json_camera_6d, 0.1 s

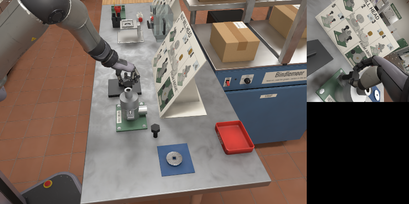R -99 -79 900, 1 73 68, 98 -14 14, 25, tips 12 21 105, 20 55 105, 6 61 106, -8 36 48. Base. Camera 1491, -1 -73 -68
{"arm": {"position": [-0.099, -0.079, 0.900], "rotation": [-0.196, -0.665, 0.721, 0.981, -0.142, 0.136], "gripper": 0.025, "thumb": [0.012, 0.021, 0.105], "index": [0.020, 0.055, 0.105], "middle": [0.006, 0.061, 0.106], "ring": [-0.008, 0.036, 0.048]}, "base": [0.000, 0.000, 0.000]}

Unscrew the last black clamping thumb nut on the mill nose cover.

{"arm": {"position": [-0.101, -0.080, 0.904], "rotation": [-0.195, -0.612, 0.767, 0.980, -0.147, 0.131], "gripper": 0.010, "thumb": [0.012, 0.023, 0.104], "index": [0.019, 0.056, 0.105], "middle": [0.006, 0.056, 0.105], "ring": [-0.009, 0.035, 0.050]}, "base": [0.000, 0.000, 0.000]}
